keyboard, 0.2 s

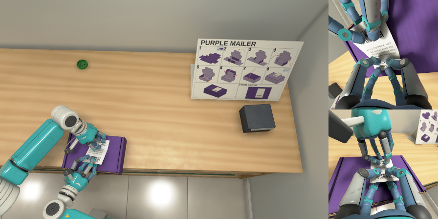R -287 919 119, 32 38 86, 67 55 -50, 15, tips 0 -15 123, 14 0 123, 0 14 123, -16 0 123. L -265 936 191, 30 93 -21, -93 24 -28, 19, tips 0 16 123, 16 0 123, 0 -16 123, -15 0 123. Base. Camera 1845, 1 94 34, 100 -1 0

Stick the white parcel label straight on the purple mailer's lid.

R> d7 s1 x1 ring 2 0 0 L> x1 ring -1 0 0
